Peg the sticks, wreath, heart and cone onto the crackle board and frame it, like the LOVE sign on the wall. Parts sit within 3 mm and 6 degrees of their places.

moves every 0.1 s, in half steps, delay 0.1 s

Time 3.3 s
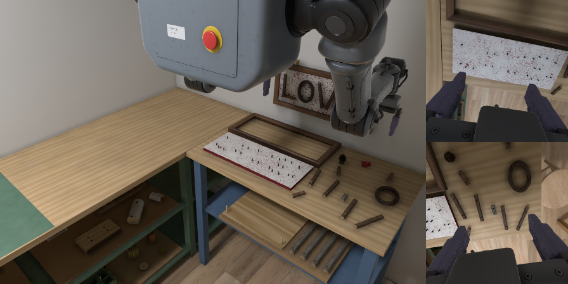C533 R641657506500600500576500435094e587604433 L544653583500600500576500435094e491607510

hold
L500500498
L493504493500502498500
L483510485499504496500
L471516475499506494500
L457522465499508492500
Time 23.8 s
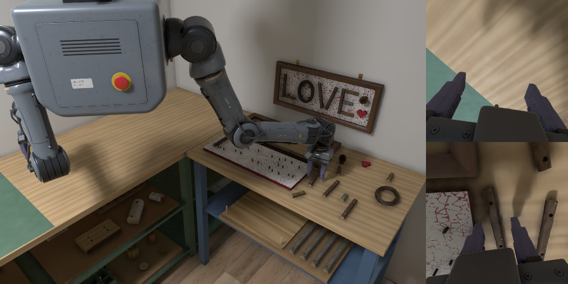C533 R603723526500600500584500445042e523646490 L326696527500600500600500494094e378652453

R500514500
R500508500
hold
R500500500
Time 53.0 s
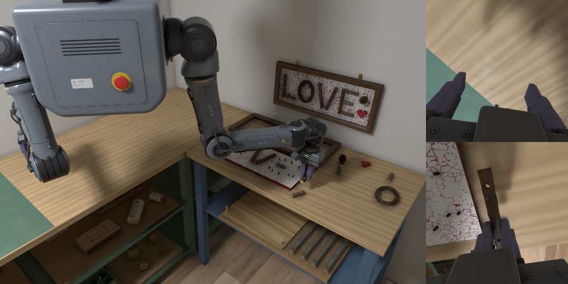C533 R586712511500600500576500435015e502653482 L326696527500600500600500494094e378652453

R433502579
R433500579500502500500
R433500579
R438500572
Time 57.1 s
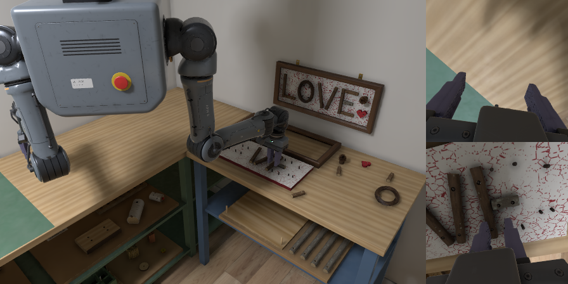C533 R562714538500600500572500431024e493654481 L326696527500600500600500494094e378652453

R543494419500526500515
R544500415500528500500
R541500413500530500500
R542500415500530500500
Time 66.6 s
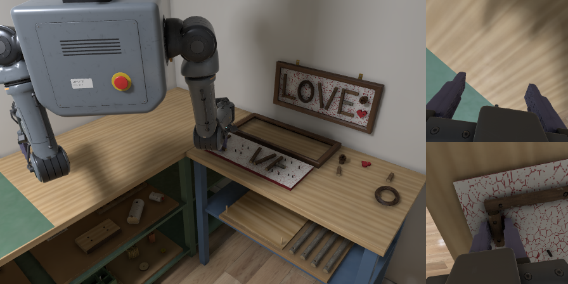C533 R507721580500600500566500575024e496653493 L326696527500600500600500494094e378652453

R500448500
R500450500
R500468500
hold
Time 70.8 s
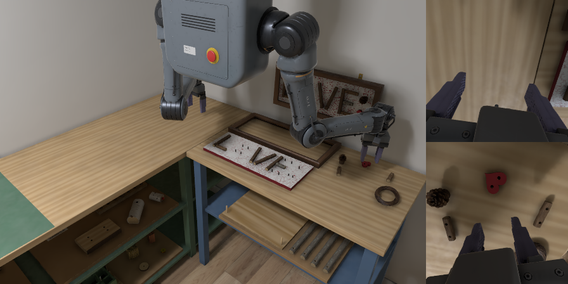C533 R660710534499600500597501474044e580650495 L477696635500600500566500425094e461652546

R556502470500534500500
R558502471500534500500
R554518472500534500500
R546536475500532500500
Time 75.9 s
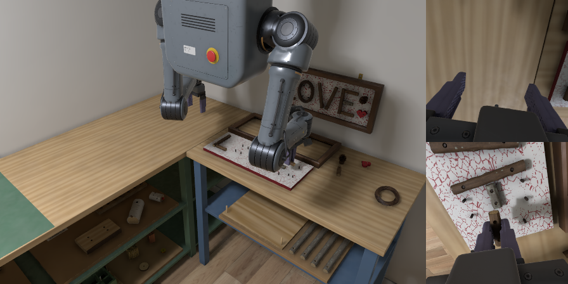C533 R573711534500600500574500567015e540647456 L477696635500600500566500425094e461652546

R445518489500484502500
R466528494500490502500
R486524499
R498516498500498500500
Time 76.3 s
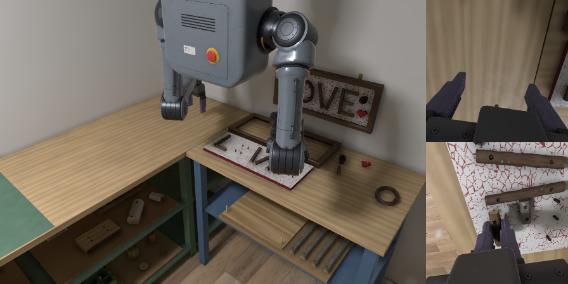C533 R563715532500600500566500575015e552644446 L477696635500600500566500425094e461652546

R500510500
hold
R502502502
hold
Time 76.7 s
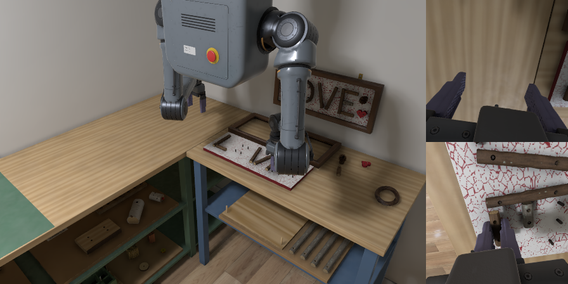C533 R563716532500600500566500575015e555644446 L477696635500600500566500425094e461652546

hold
hold
R500502498
R499504496
R501504496
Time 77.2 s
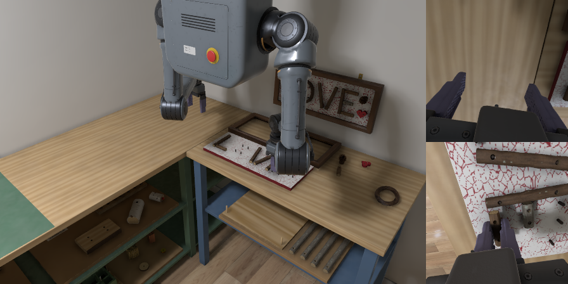C533 R563717531500600500566500575015e556644446 L477696635500600500566500425094e461652546

R502504498
R500504500
R500504500
R500504500
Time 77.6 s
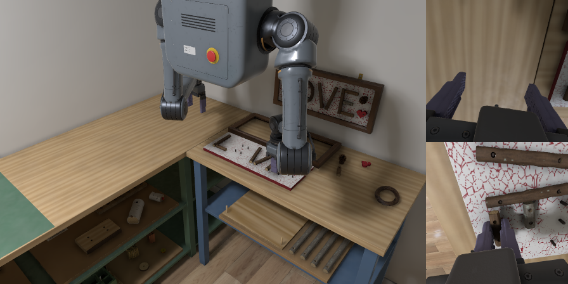C533 R563718531500600500566500575015e557644446 L477696635500600500566500425094e461652546

R498506500
R500510500
R502512500
R500512500
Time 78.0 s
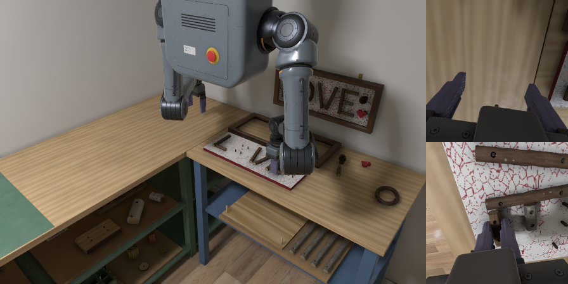C533 R563720531500600500566500575015e559644446 L477696635500600500566500425094e461652546

R500512500
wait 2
R500504500500500500510
R500504500500500500509
hold
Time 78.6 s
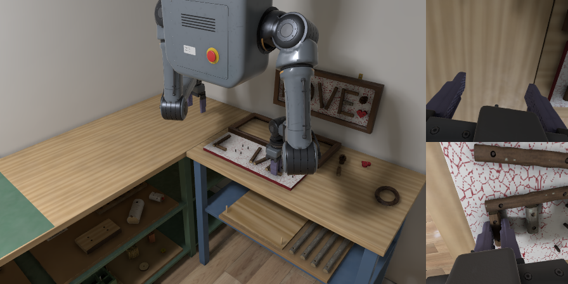C533 R563721531500600500566500575015e561644446 L477696635500600500566500425094e461652546

hold
hold
hold
R500496500
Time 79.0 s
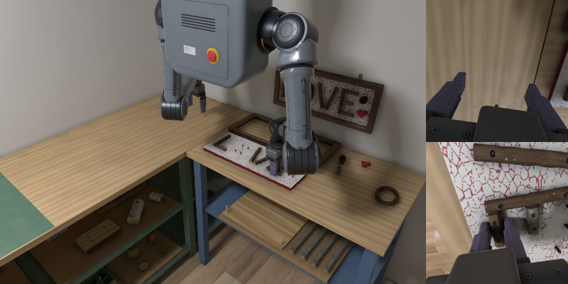C533 R563722531500600500566500575024e561644446 L477696635500600500566500425094e461652546

R502476502500502500500
R511456502500508500504
R533452504500518500500
R558458506500526500509
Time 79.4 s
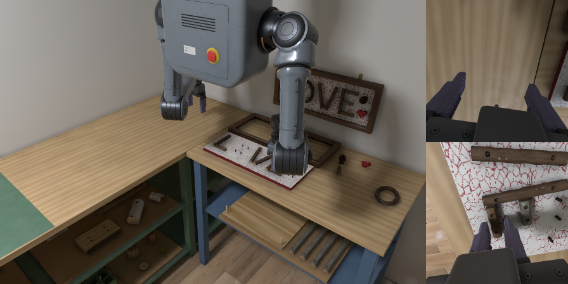C533 R565715531500600500569500572024e554644446 L477696635500600500566500425094e461652546

R570476506500532500500
R574492505500536500513
R574500505498538500500
R570500506500538498503
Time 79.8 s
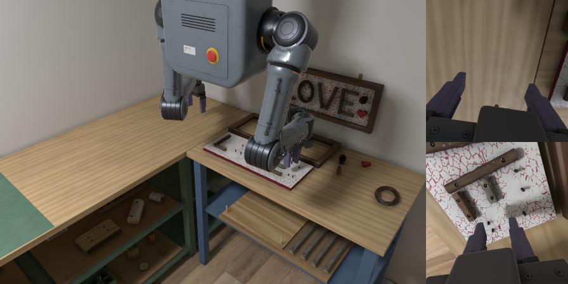C533 R580711532499600500585500553037e537646456 L477696635500600500566500425094e461652546

R566500507500536498500
R566500505500536498504
R564500507500536500500
R564498507500536500500
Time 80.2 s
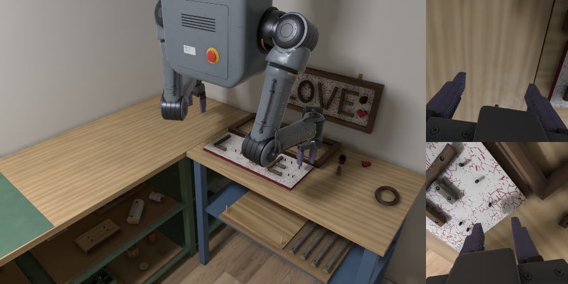C533 R595711533500600500596500527044e536649467 L477696635500600500566500425094e461652546

R562500505500536498500
R564500505500536498500
R566500505500536500500
R566498507500536500500
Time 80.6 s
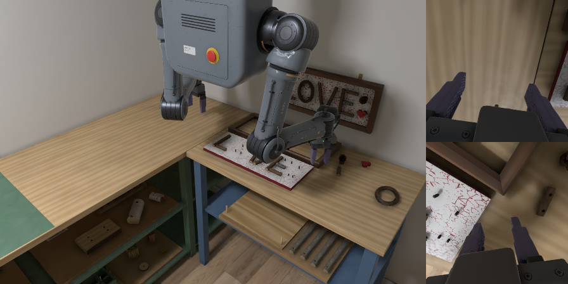C533 R609711534500600500600500500044e541652475 L477696635500600500566500425094e461652546

R568498506500536498500
R572502505500536498500
R568518506500534500500
R558534506500532500500
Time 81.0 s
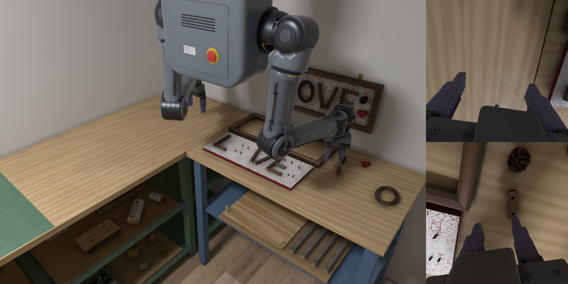C533 R624712536500600500596500472044e550654483 L477696635500600500566500425094e461652546

R535542502500524500500
R512542500500516498500
R502528500
hold
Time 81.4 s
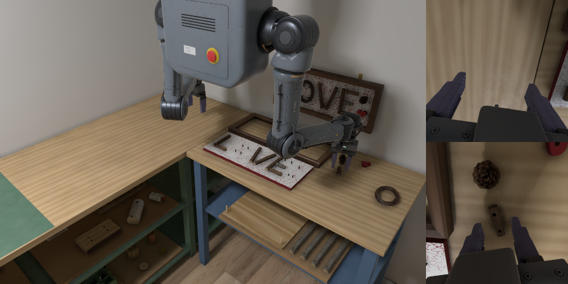C533 R630720536500600500590500457044e558654484 L477696635500600500566500425094e461652546

R500500500500500500500
hold
hold
hold
R500508500500492500500
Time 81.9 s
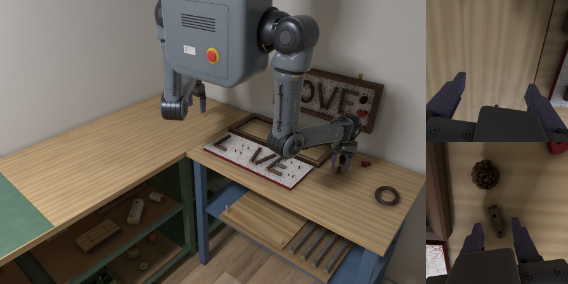C533 R630721536500600500590500457044e558654484 L477696635500600500566500425094e461652546

R500518500500486500480
R500520502500488500500
R500518502
hold
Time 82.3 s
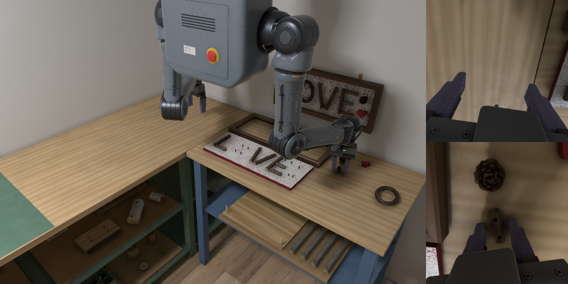C533 R630725536500600500593500464024e560654483 L477696635500600500566500425094e461652546

R500504500
hold
R500500500500500500476
hold
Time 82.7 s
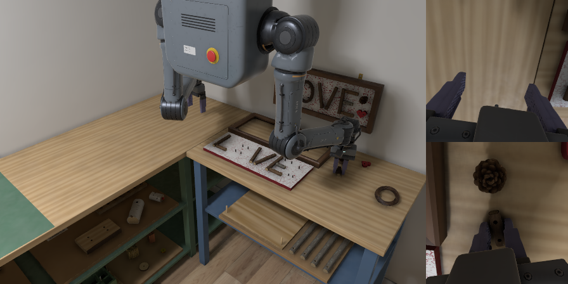C533 R630725537500600500593500464015e560654483 L477696635500600500566500425094e461652546

hold
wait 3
R500474500
R496450501500498500500
R481440505500486500500
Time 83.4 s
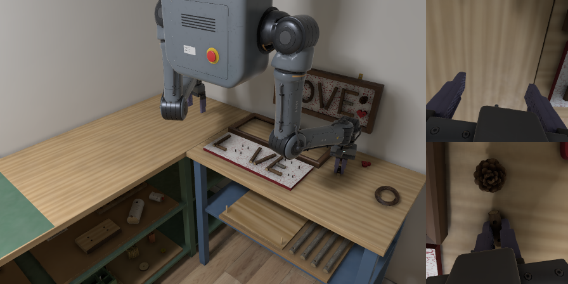C533 R630723536500600500593500464015e559654484 L477696635500600500566500425094e461652546

R465442508500472500500
R451460513500466500500
R444482516498464502500
R442496516498462502500
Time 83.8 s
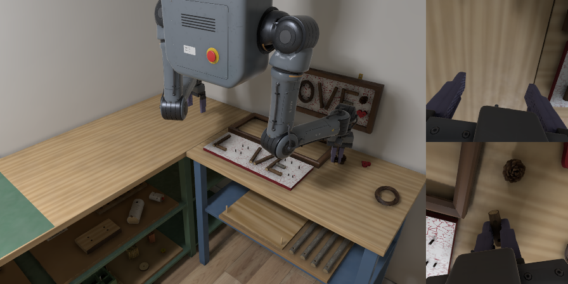C533 R622711539500600500599500484015e551654483 L477696635500600500566500425094e461652546

R446500516500462500500
R448500513500462500500
R450500513500462500500
R450500515500462502500
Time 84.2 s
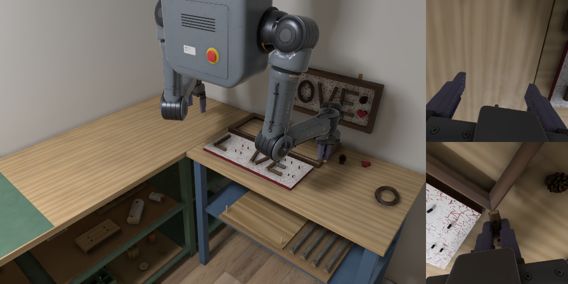C533 R611711542500600500600500510015e548653480 L477696635500600500566500425094e461652546

R450500515500462502500
R450500515502462500500
R450502513500462500500
R448500513500462500500
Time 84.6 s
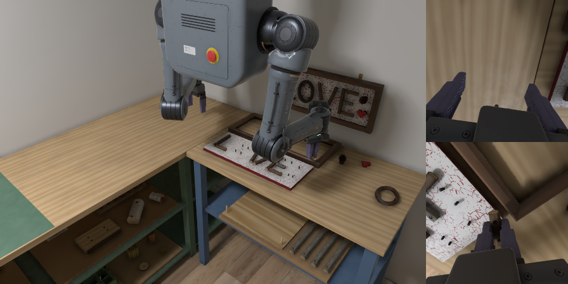C533 R600711545500600500592500538015e545653477 L477696635500600500566500425094e461652546

R446500516500462500500
R442502514500464502500
R440506517500464502500
R450518515500470500500
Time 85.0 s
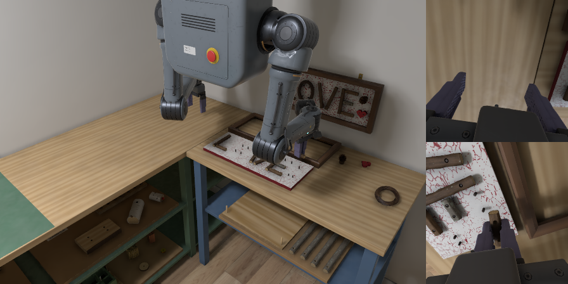C533 R588711548500600500578500563015e545652473 L477696635500600500566500425094e461652546

R467528508500480500500
R484524503500490502500
R494516503
R498508502
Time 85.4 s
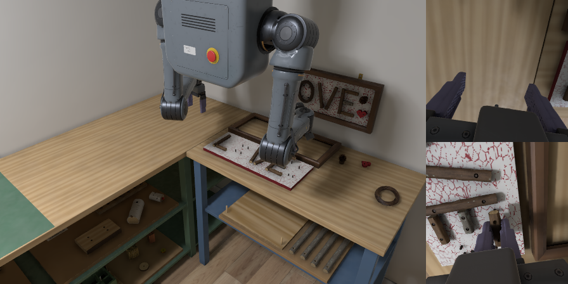C533 R580715550500600500566500575015e549652470 L477696635500600500566500425094e461652546

R502504500
hold
R500502500
hold
